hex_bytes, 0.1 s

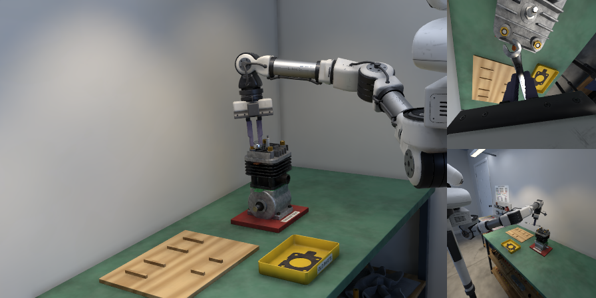R 71 405 1663, 5 99 -14, 100 -5 0, 13. Base. Camera 680, -1 25 97, 100 6 0

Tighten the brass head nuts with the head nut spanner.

800800800800800800FFF800800800
